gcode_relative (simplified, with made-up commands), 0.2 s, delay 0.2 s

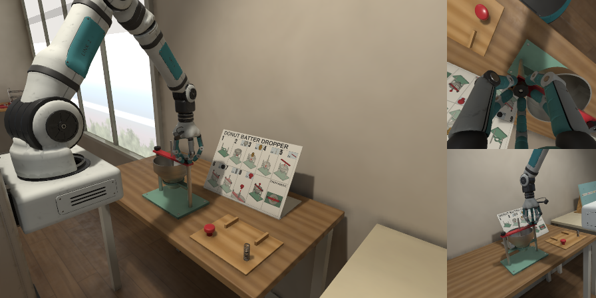R 539 128 228, 0 0 -100, 37 93 0, 35, tips 0 -25 146, 24 -8 147, 15 21 147, -15 20 146, -24 -8 146. Base. Camera -89 -682 609, 68 66 -32, 70 -72 -1

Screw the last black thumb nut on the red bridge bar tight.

G91 G1 X0.0 Y0.0 Z0.0 A0.0 B0.0 C0.0 S30.7
M100 (thumb) 0.0 3.0 0.4
M100 (index) -3.9 1.9 -1.0
M100 (middle) -2.0 -3.1 -0.7
M100 (ring) 1.3 -1.9 0.1
M100 (little) 2.5 0.9 -0.1
